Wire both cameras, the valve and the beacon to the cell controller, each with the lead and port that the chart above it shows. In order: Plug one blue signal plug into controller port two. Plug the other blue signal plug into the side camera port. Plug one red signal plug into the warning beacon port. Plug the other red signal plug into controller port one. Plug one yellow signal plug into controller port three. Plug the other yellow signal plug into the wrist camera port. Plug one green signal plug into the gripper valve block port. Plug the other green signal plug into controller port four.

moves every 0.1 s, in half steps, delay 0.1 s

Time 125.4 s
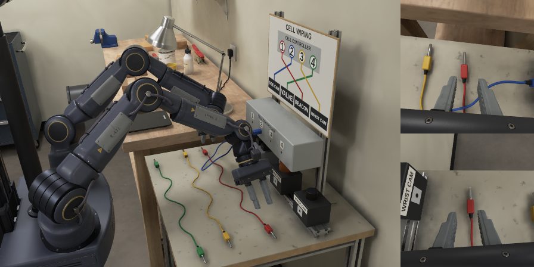C527 R541685485527582449408507462031e458598500 L500684594484586549595500531031e444589563

Le502506508
hold
hold
hold
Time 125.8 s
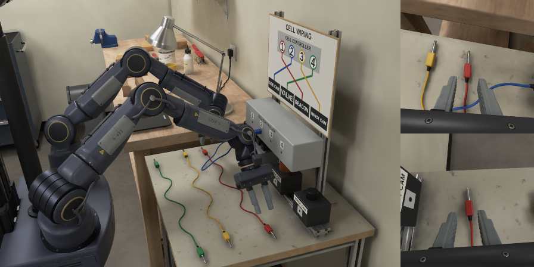C527 R541687484525582448407507465031e459601500 L499685594482586548594500535031e445590563

hold
hold
L497500499
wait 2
L498498501
hold
R499506494 L497506504
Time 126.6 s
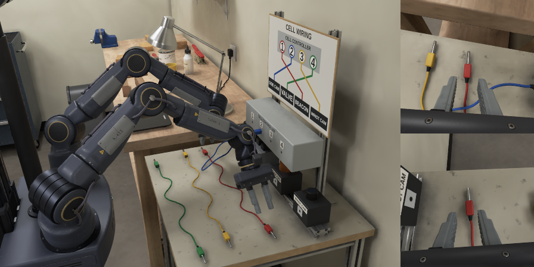C527 R541687484525582448407507464031e459600500 L499685594482586548594500535031e445590564

R502518486500502500500 L494524512
R507534477 L491544522
R509544473 L488556530
R506544475 L488556526
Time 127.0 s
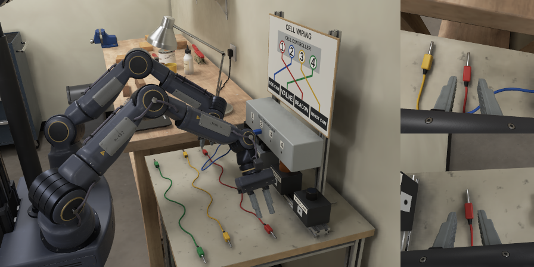C527 R542691482525582448406506465031e461603500 L499690597482586548594500535031e446593565

R503536483 L493544517499500498500
R502522490 L495526509
R500508496 L497508504
hold
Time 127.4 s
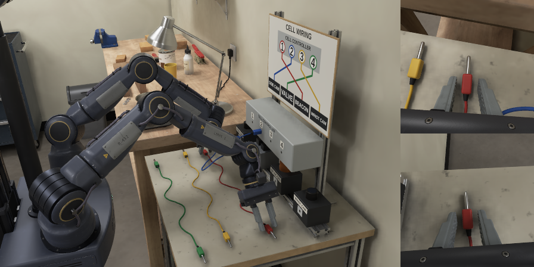C527 R544700478525582448406506465031e465607500 L497700601482586548594500535031e449597567

hold
R497498499500500500469 L497498499500500500469
hold
hold
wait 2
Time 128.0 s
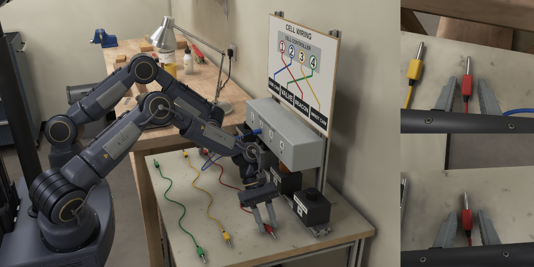C527 R544700478525582448406506465026e465607500 L497700601482586548594500535031e449597567

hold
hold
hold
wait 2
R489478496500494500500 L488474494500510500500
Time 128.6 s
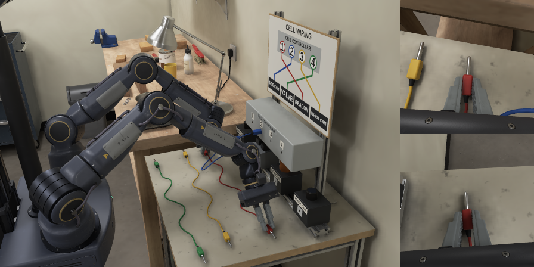C527 R544700478525582448406506465014e464607500 L497700601482586548594500535014e449597567

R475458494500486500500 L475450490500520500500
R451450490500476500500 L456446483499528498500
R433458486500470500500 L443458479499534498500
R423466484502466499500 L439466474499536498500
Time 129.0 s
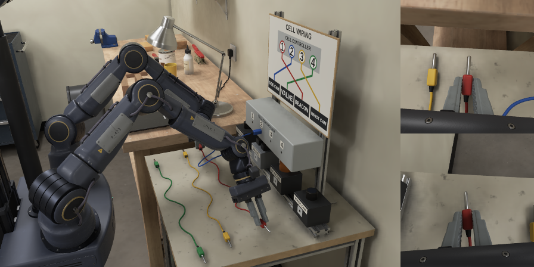C527 R537692477531582452412506453015e458598499 L491692599491586550598499520015e442588566

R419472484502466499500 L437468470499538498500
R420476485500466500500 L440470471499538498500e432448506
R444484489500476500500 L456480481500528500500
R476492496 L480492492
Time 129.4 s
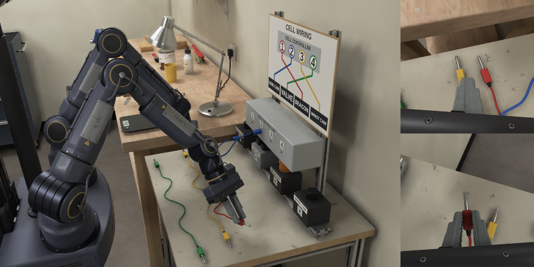C527 R520686474543582462427507433014e443582497 L478685593506587550600498492000e427574566

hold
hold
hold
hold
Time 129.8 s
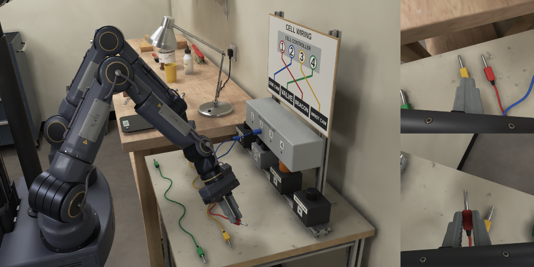C527 R519686474543582463427507432014e440580497 L477685593507587550599498490000e424573566

L510498497500492500531
L523498498500482500500
L536498496500472500500
L540496496501466502500
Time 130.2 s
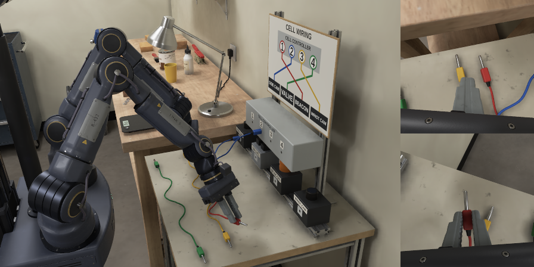C527 R519686474543582463427507432014e440580497 L481685593502587550600498499001e427574566

L542496495501464502500
L542498495501466502500
L533498495500472500500
L524498495500480500500
